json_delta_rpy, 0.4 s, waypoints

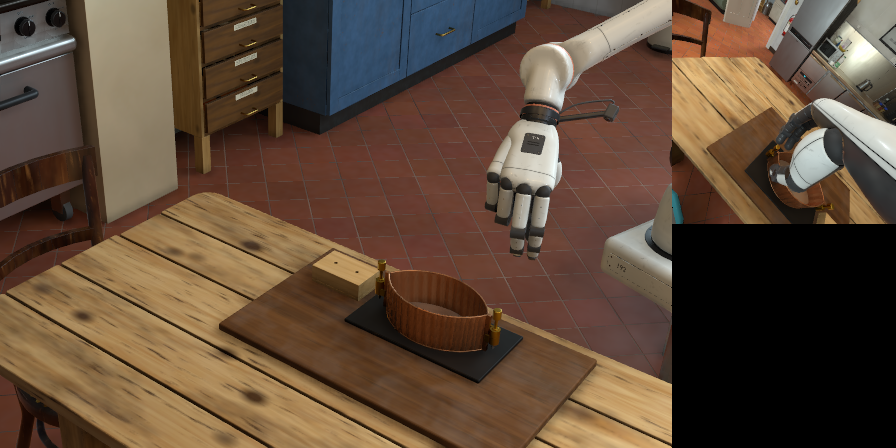R 466 -52 216, 5 4 -100, 82 57 7, 40, tips 21 36 177, 34 97 178, 9 97 178, -14 57 94, -30 55 85. Base. Camera 1566 888 1055, -51 -69 -50, -81 58 3

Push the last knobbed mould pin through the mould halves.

{"done": true}
